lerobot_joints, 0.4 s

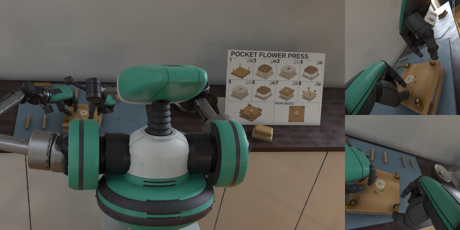R joints 108 -6 -90 87 57 -103 122, 497 153 93, 7 13 -99, 86 -50 -1, 23, tips 18 19 125, 15 72 125, 6 44 74, -10 41 66, -22 39 59. L joints 109 80 -104 105 141 -35 -64, 554 237 71, 22 -33 -92, -50 77 -40, 0, tips 15 -37 124, 16 -58 126, 6 -44 74, -10 -40 66, -22 -39 59. Torso joints 130. Base. Camera -917 218 1184, 78 -19 -60, -15 -98 12
{"right_j1.pos": 108.5, "right_j2.pos": -6.2, "right_j3.pos": -90.2, "right_j4.pos": 87.1, "right_j5.pos": 57.0, "right_j6.pos": -103.3, "right_j7.pos": 122.1, "right_grip.pos": 24, "right_thumb_x.pos": 17.7, "right_thumb_y.pos": 19.4, "right_thumb_z.pos": 124.5, "right_index_x.pos": 14.5, "right_index_y.pos": 72.0, "right_index_z.pos": 125.4, "right_middle_x.pos": 6.4, "right_middle_y.pos": 43.7, "right_middle_z.pos": 74.2, "right_ring_x.pos": -9.9, "right_ring_y.pos": 40.5, "right_ring_z.pos": 65.8, "right_little_x.pos": -21.7, "right_little_y.pos": 39.4, "right_little_z.pos": 59.2, "left_j1.pos": 109.2, "left_j2.pos": 80.0, "left_j3.pos": -104.0, "left_j4.pos": 105.4, "left_j5.pos": 140.5, "left_j6.pos": -34.5, "left_j7.pos": -64.3, "left_grip.pos": 0, "left_thumb_x.pos": 15.2, "left_thumb_y.pos": -36.6, "left_thumb_z.pos": 123.9, "left_index_x.pos": 16.1, "left_index_y.pos": -57.8, "left_index_z.pos": 125.7, "left_middle_x.pos": 6.1, "left_middle_y.pos": -43.6, "left_middle_z.pos": 73.9, "left_ring_x.pos": -9.7, "left_ring_y.pos": -40.4, "left_ring_z.pos": 65.8, "left_little_x.pos": -21.7, "left_little_y.pos": -39.5, "left_little_z.pos": 59.3, "t1.pos": 129.9, "forward.pos": 0.0, "left.pos": 0.0, "turn_left.pos": 0.0}

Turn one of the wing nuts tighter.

{"right_j1.pos": 109.4, "right_j2.pos": -6.4, "right_j3.pos": -90.4, "right_j4.pos": 86.6, "right_j5.pos": 58.0, "right_j6.pos": -103.0, "right_j7.pos": 121.9, "right_grip.pos": 16, "right_thumb_x.pos": 15.1, "right_thumb_y.pos": 25.7, "right_thumb_z.pos": 124.6, "right_index_x.pos": 14.7, "right_index_y.pos": 67.4, "right_index_z.pos": 125.4, "right_middle_x.pos": 6.3, "right_middle_y.pos": 43.7, "right_middle_z.pos": 74.4, "right_ring_x.pos": -9.9, "right_ring_y.pos": 40.6, "right_ring_z.pos": 65.2, "right_little_x.pos": -21.4, "right_little_y.pos": 38.6, "right_little_z.pos": 58.5, "left_j1.pos": 108.4, "left_j2.pos": 79.7, "left_j3.pos": -104.3, "left_j4.pos": 104.9, "left_j5.pos": 141.2, "left_j6.pos": -34.3, "left_j7.pos": -65.6, "left_grip.pos": 20, "left_thumb_x.pos": 13.3, "left_thumb_y.pos": -16.7, "left_thumb_z.pos": 126.8, "left_index_x.pos": 15.6, "left_index_y.pos": -57.8, "left_index_z.pos": 125.0, "left_middle_x.pos": 6.1, "left_middle_y.pos": -43.8, "left_middle_z.pos": 73.6, "left_ring_x.pos": -9.7, "left_ring_y.pos": -40.3, "left_ring_z.pos": 66.0, "left_little_x.pos": -21.4, "left_little_y.pos": -39.1, "left_little_z.pos": 59.2, "t1.pos": 129.0, "forward.pos": 0.1, "left.pos": -0.1, "turn_left.pos": 0.0}
